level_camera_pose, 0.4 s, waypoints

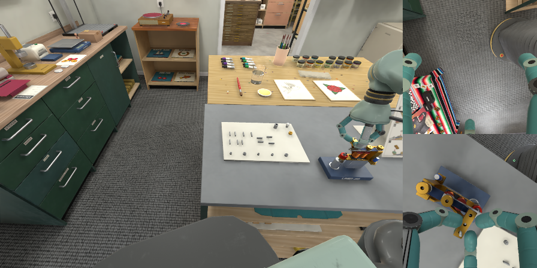R 512 427 379, 5 97 -24, -100 5 1, 20, tips 0 -20 132, 15 9 132, -15 10 132. L -519 167 78, 0 100 0, 95 0 31, 142, tips 0 82 147, 71 -41 147, -71 -41 147. Base. Head -18 45. Camera 565, 0 71 70, 100 0 0
R628607345505597476400505501020t500500500i500500500m500500500 L370542269500600500595500531142t500500500i500500500m500500500 B500500500 E500500

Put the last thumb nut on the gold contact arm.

R628598345505597476400505501022i501500500m499501500 E501500
